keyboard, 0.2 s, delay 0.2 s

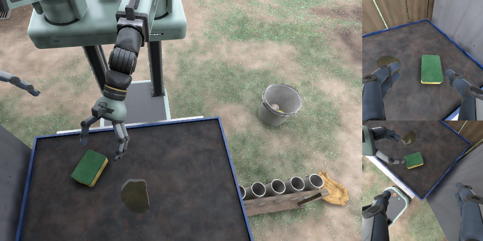R -403 487 310, 31 90 -29, -60 -5 -79, 126, tips 0 -75 146, 12 74 147, -12 74 147. L -202 610 269, -28 65 -70, -92 2 38, 92, tips 0 55 146, 12 -54 146, -12 -54 146. Camera 706, 3 86 51, 100 -4 0

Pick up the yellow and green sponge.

L> a2
